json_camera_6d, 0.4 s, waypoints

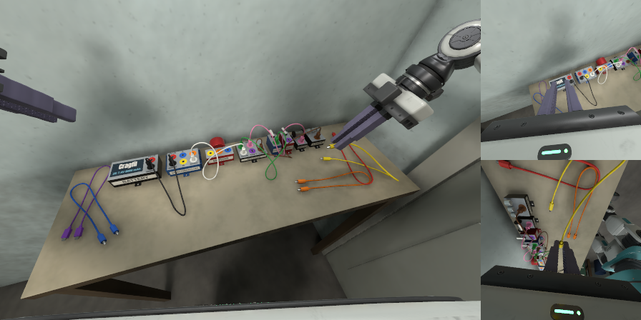R 263 -47 468, -51 59 62, 11 76 -64, 11. L -313 -80 299, -2 10 99, 100 -2 3, 21. Base. Head -2 50. Camera 1338, 0 -65 -76
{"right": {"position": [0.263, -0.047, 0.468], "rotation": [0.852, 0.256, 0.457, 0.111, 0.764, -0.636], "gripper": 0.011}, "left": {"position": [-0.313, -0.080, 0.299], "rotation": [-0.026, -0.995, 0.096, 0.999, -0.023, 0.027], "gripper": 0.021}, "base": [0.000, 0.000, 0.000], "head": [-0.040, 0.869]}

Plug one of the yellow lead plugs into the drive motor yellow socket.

{"right": {"position": [0.172, -0.085, 0.384], "rotation": [0.884, -0.190, 0.427, 0.429, 0.693, -0.580], "gripper": 0.000}, "left": {"position": [-0.313, -0.080, 0.298], "rotation": [-0.026, -0.995, 0.096, 0.999, -0.023, 0.027], "gripper": 0.021}, "base": [0.000, 0.000, 0.000], "head": [-0.040, 0.868]}
